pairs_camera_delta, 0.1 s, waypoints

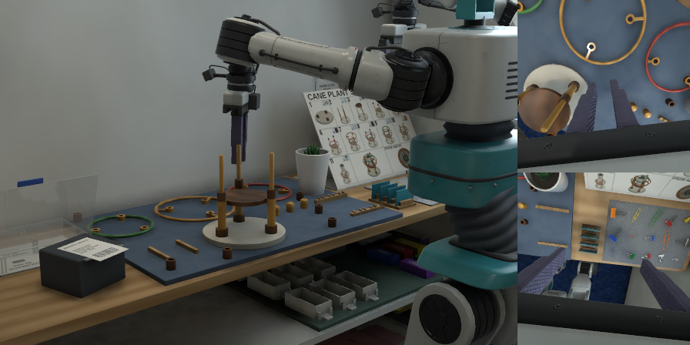R 377 -225 1897, 0 97 25, 78 -15 61, 128. L -49 -36 1730, -4 97 26, 25 -24 94, 24. Base. Camera 552, 0 -97 -25

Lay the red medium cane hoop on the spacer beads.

R: position x=+0 y=+0 z=+0 rotation rx=-0.1 ry=+0.0 rz=+0.0 | L: position x=+20 y=+19 z=+46 rotation rx=+0.0 ry=-8.1 rz=-2.6 | base forward=+0 left=+0 turn_left=+0.0
